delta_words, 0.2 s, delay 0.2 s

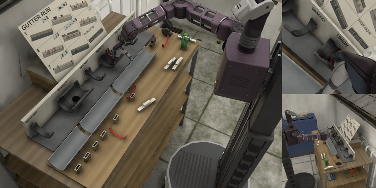R -77 1031 1137, 25 96 -9, -85 26 47, 81, tips 13 -17 99, 18 96 100, 3 97 101, -10 97 98, -24 95 81. Base. Camera 1116, 1 75 66, 100 -2 0

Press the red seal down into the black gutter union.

R left 1 down 6 near 1 tipaway 12 ccw 2 tipright 7t500499500m500500500r500500500l500500500 B500500500
